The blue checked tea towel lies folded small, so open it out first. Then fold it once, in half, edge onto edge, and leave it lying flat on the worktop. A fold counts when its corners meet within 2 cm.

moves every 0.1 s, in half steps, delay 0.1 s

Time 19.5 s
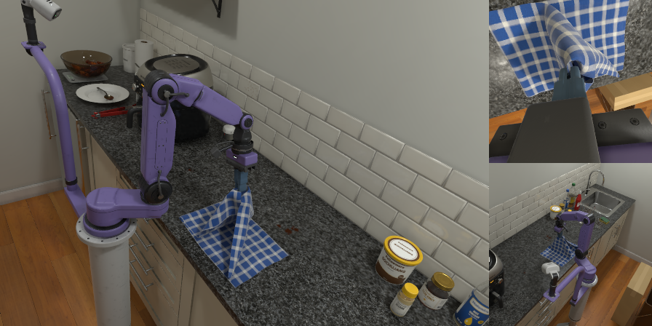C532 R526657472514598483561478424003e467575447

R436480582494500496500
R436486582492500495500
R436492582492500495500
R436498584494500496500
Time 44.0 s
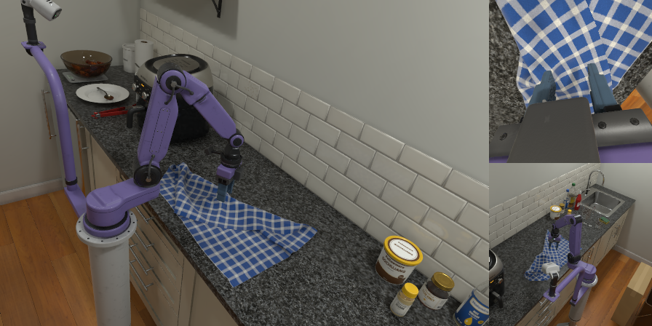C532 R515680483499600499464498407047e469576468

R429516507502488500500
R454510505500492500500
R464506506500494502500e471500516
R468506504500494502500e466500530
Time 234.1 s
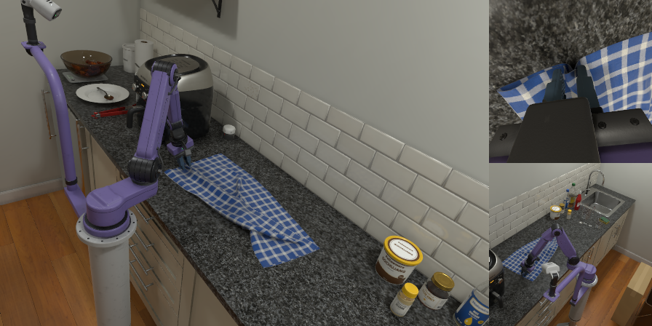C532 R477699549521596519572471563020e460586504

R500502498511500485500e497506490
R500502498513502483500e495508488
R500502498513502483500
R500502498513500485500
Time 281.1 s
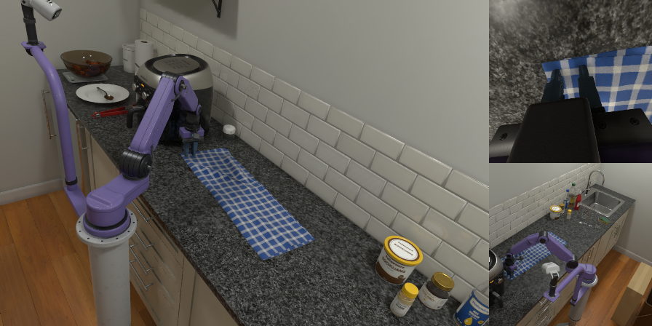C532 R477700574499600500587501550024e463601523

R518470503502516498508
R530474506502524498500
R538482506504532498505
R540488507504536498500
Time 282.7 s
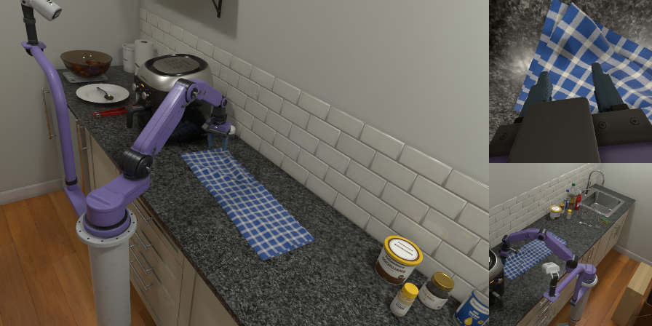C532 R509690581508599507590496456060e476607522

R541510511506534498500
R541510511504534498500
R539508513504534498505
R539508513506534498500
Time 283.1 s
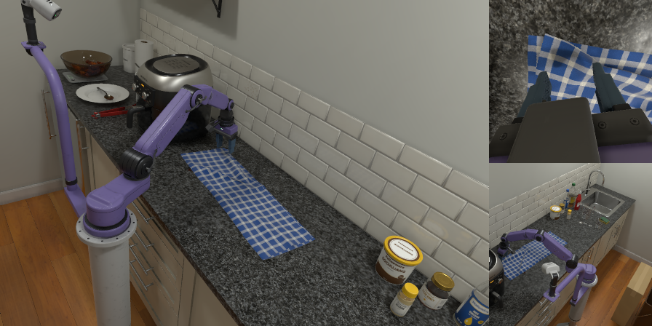C532 R517692583511599508577497436060e479611524

R537508510506532498500
R530508508504526500500
R520504505504516500500
R510502503502508500500
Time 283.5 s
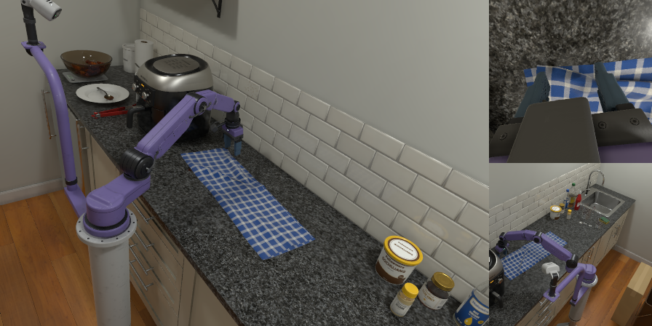C532 R525693586513599509560499420065e483618526

hold
hold
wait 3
R498500502
hold
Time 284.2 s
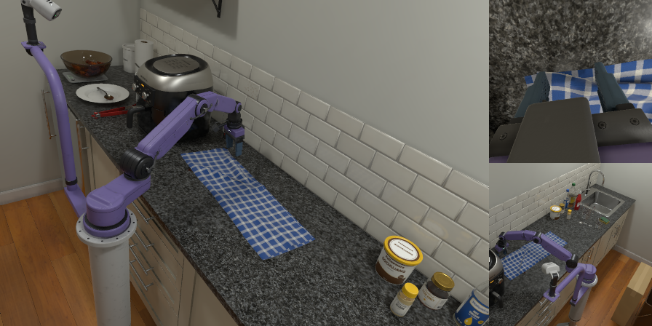C532 R526694586513599509557500418065e484619526

hold
hold
R498506502500496498497
R496514504502492498494
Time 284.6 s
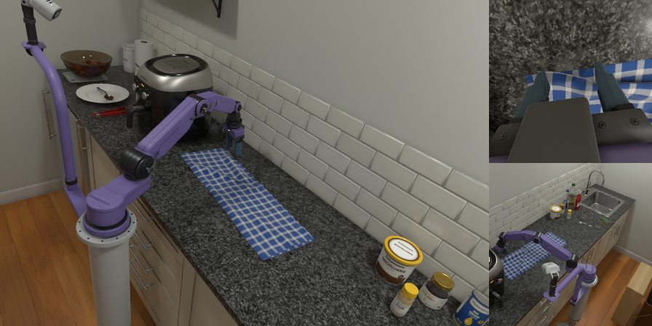C532 R526694586514599509557500418065e484619526

R494522504502490500500
R496524504502492500500
R498520502
R500514500500498500500
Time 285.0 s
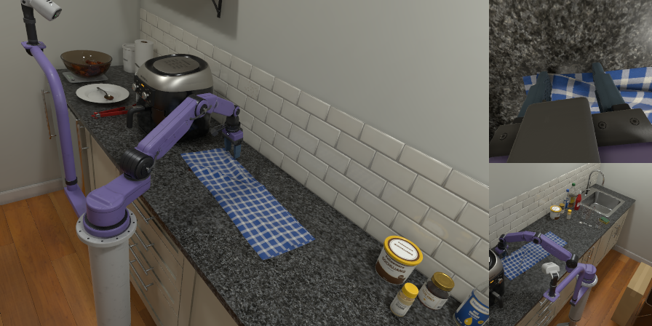C532 R525698587514598512562501422059e484619526

hold
R500502500
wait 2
R500502500
R500506500
R500510502
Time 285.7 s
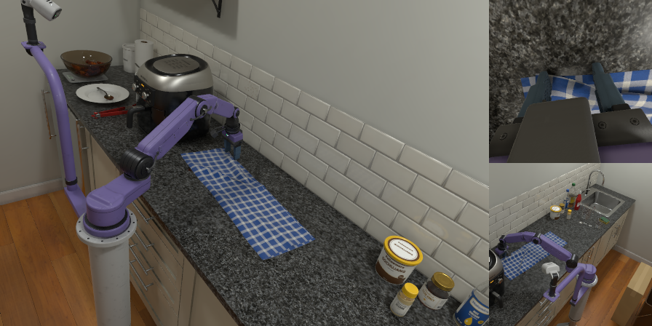C532 R525700587513598512563501422058e484620527

R502512502
R500512502500500500508
R496510504
R494510506498500500515
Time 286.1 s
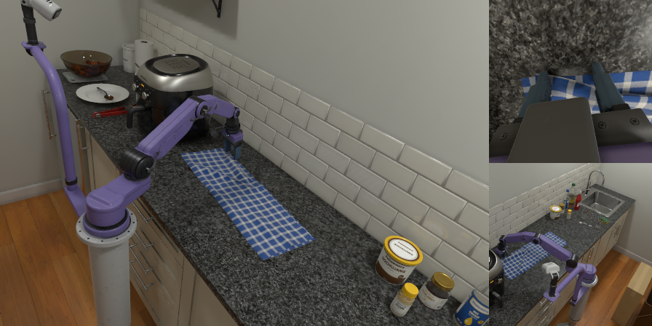C532 R525700588513598512563501422059e484621527

R491510507
R491510507498500500524
R491510507
R494510506
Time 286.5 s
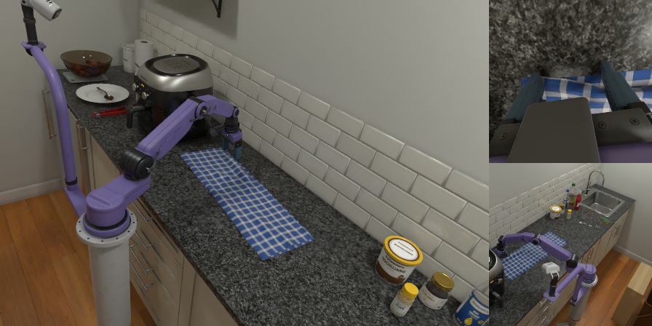C532 R524700589513598512563501422081e483622528

R494510504
hold
hold
R496504500
R494496500500500500504
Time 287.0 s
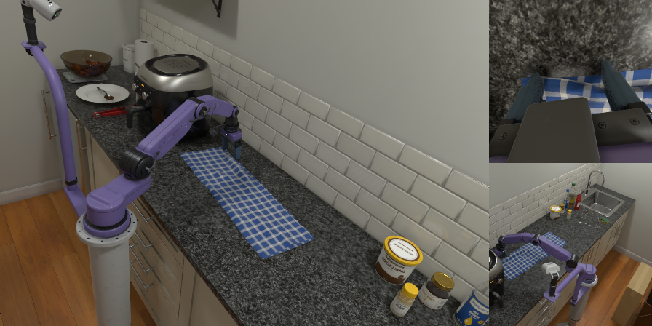C532 R523700590513598512563501422082e483622528

R490480495
R489462491500500498509
R485450487
R481448485498500500503
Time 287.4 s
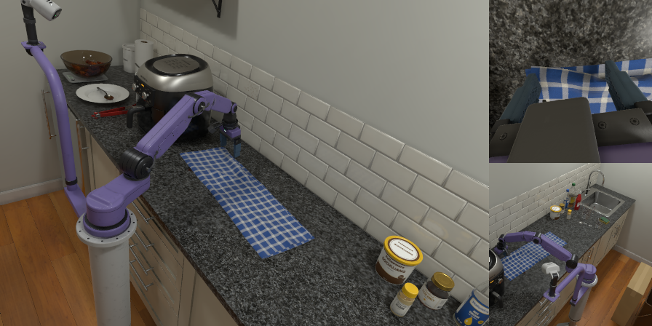C532 R521694588514598512563501422091e482618527

R485460487
R489474491
R494488494
hold
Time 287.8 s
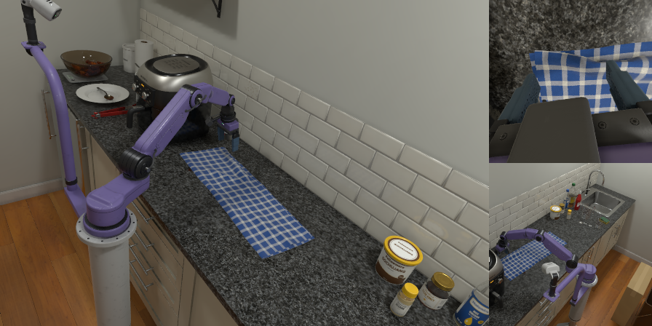C532 R518686586514598511563500422094e478610524

R500500500
hold
R500498500
R494488494
R485472483
R474452468
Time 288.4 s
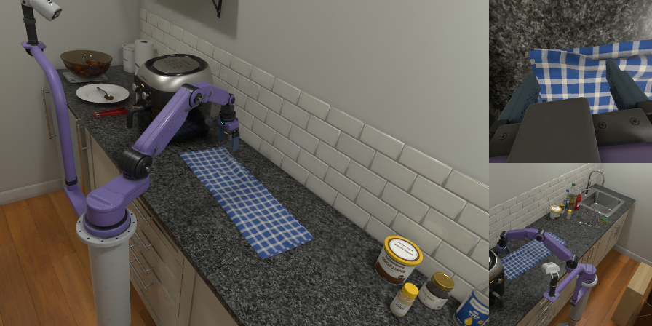C532 R518685585514598511563500422094e478609523

R465438458
R457434447498500502500
R454440437496500506500
R451450429495500508500
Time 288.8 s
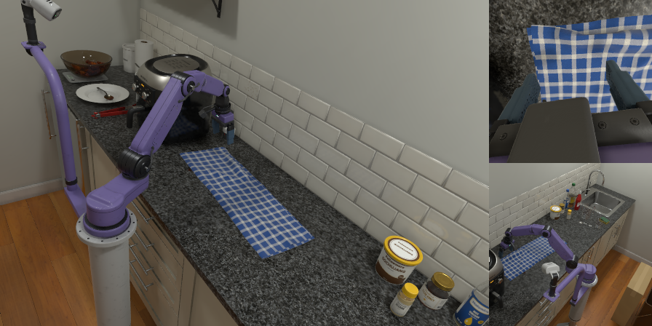C532 R510673576513599511563500422094e471595514

R445458424493500510500
R443460422491500509500
R443460420491500509500
R443462422491500511500
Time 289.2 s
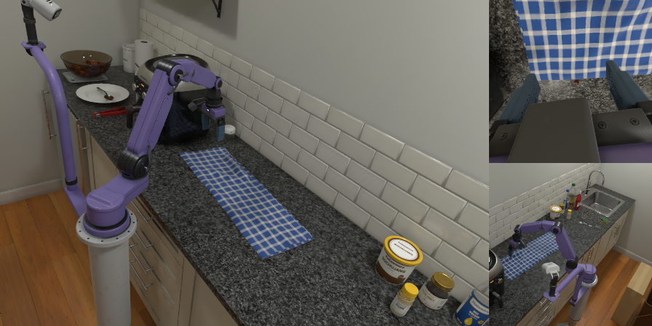C532 R497661557507600506563500422094e461582496

R447464428491500509500
R460472445493498508500
R474482462496500506500
R487492481
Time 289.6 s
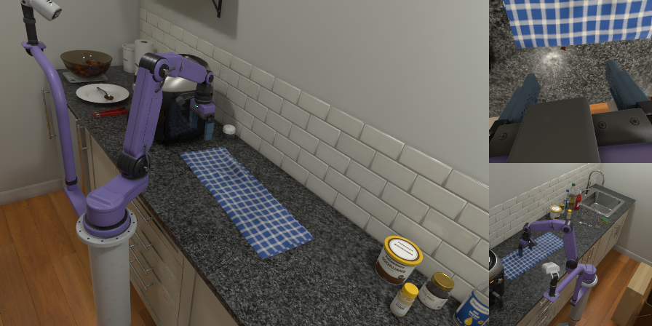C532 R488655544501600502563501423094e455578487

R496498496498500502500
hold
hold
hold
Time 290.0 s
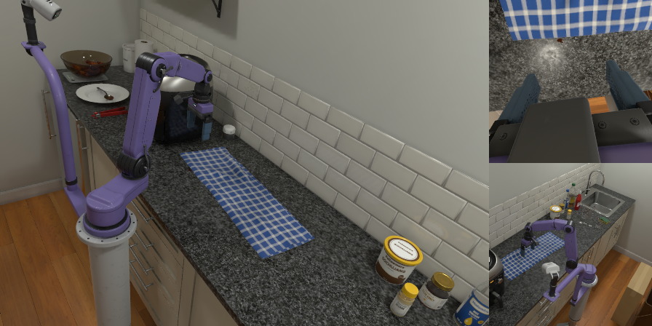C532 R486654542500600500563500422094e455577485

hold
hold
hold
hold
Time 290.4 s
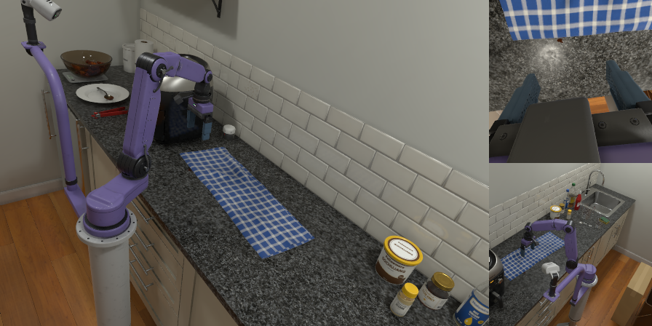C532 R486654542500600500563500422094e455577485

hold
hold
hold
hold
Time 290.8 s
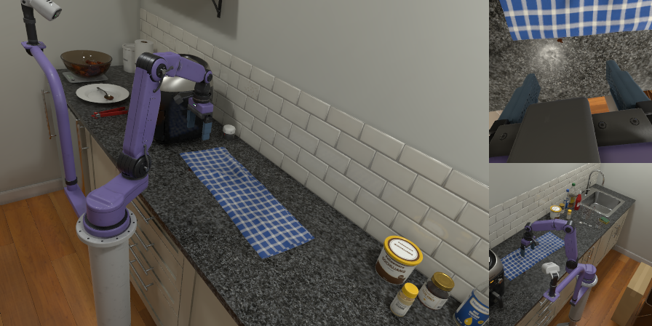C532 R486654542500600500563500422094e455577485

done
